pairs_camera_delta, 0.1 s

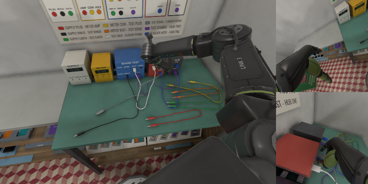R 144 -150 764, -3 25 97, 99 -9 5, 16, tips 15 24 124, 15 68 126, 6 43 68, -10 41 59, -22 40 54. L -436 180 264, 0 65 76, 49 66 -57, 96, tips 15 12 123, 21 -106 124, 4 -106 125, -13 -107 122, -28 -104 102. Base. Head -29 49. Camera 576, 0 -65 -76

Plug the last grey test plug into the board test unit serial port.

R: position x=+0 y=-2 z=-7 rotation rx=+0.1 ry=-0.1 rz=-0.1 grip=-1 thumb thumb_x=+0 thumb_y=+1 thumb_z=+1 index index_x=+0 index_y=-1 index_z=+0 middle middle_x=+0 middle_y=+1 middle_z=+4 ring ring_x=+0 ring_y=-1 ring_z=+3 little little_x=+0 little_y=+0 little_z=+3 | L: position x=+0 y=+0 z=+0 rotation rx=+0.1 ry=+0.0 rz=+0.0 | base forward=+0 left=+0 turn_left=+0.0
